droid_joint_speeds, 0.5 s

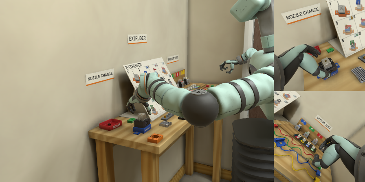R joints -24 54 81 73 128 -94 -15, 218 -745 131, 43 5 -90, 89 -21 41, 12, tips 15 22 91, 15 56 92, 5 37 62. L joints 74 63 -54 105 90 -55 69, 577 96 92, -12 -49 -86, -97 25 -1, 64, tips 13 -1 105, 18 -77 105, 3 -77 105. Torso joints 165. Base. Camera 296 1050 404, 29 -93 -22, -96 -29 -4

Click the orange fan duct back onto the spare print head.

[0.00, 0.00, 0.00, -0.01, 0.00, 0.00, 0.00, 0.86, 0.000, 0.000, 0.000, 0.000, 0.000, 0.000, 0.000, 0.000, 0.000, -0.14, 0.49, 0.01, 0.50, -0.09, -0.13, 0.07, 0.21, 0.000, 0.000, 0.000, 0.000, 0.000, 0.000, 0.000, 0.000, 0.000, 0.000, 0.000, 0.000, 0.000]
